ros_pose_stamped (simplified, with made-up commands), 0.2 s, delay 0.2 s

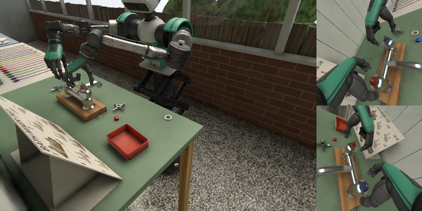R 615 -89 1004, -1 -1 -100, 71 71 -1, 68, tips 15 6 124, 24 88 125, 6 88 125, -10 41 66, -21 39 60. L 617 87 1004, 0 0 -100, -71 70 0, 67, tips 15 -6 125, 24 -88 126, 6 -88 125, -10 -40 66, -21 -39 60. Base. Camera 943 839 1380, -61 -56 -56, -66 75 -4
right_pose: {position: {x: 0.6153, y: -0.0891, z: 1.0040}, orientation: {x: -0.383, y: -0.924, z: 0.004, w: 0.002}}
right_gripper: {position: 0.0677}
right_thumb: {thumb_x: 0.0150, thumb_y: 0.0055, thumb_z: 0.1244}
right_index: {index_x: 0.0235, index_y: 0.0882, index_z: 0.1254}
right_middle: {middle_x: 0.0063, middle_y: 0.0882, middle_z: 0.1253}
right_ring: {ring_x: -0.0097, ring_y: 0.0405, ring_z: 0.0662}
right_little: {little_x: -0.0208, little_y: 0.0393, little_z: 0.0597}
left_pose: {position: {x: 0.6170, y: 0.0873, z: 1.0036}, orientation: {x: 0.386, y: -0.923, z: 0.002, w: 0.001}}
left_gripper: {position: 0.0672}
left_thumb: {thumb_x: 0.0152, thumb_y: -0.0060, thumb_z: 0.1247}
left_index: {index_x: 0.0235, index_y: -0.0885, index_z: 0.1259}
left_middle: {middle_x: 0.0063, middle_y: -0.0880, middle_z: 0.1251}
left_ring: {ring_x: -0.0099, ring_y: -0.0402, ring_z: 0.0662}
left_little: {little_x: -0.0213, little_y: -0.0391, little_z: 0.0595}
base: {forward: 0.0000, left: 0.0000, turn_left: 0.000}

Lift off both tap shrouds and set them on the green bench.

right_pose: {position: {x: 0.6155, y: -0.0903, z: 0.9588}, orientation: {x: -0.383, y: -0.924, z: 0.002, w: 0.002}}
right_thumb: {thumb_x: 0.0150, thumb_y: 0.0052, thumb_z: 0.1244}
right_index: {index_x: 0.0235, index_y: 0.0885, index_z: 0.1253}
right_middle: {middle_x: 0.0063, middle_y: 0.0887, middle_z: 0.1253}
right_ring: {ring_x: -0.0105, ring_y: 0.0406, ring_z: 0.0659}
right_little: {little_x: -0.0212, little_y: 0.0394, little_z: 0.0597}
left_pose: {position: {x: 0.6175, y: 0.0875, z: 0.9593}, orientation: {x: 0.386, y: -0.922, z: 0.003, w: 0.001}}
left_gripper: {position: 0.0677}
left_thumb: {thumb_x: 0.0153, thumb_y: -0.0052, thumb_z: 0.1246}
left_index: {index_x: 0.0235, index_y: -0.0884, index_z: 0.1259}
left_middle: {middle_x: 0.0062, middle_y: -0.0884, middle_z: 0.1251}
left_ring: {ring_x: -0.0100, ring_y: -0.0403, ring_z: 0.0656}
left_little: {little_x: -0.0214, little_y: -0.0387, little_z: 0.0592}
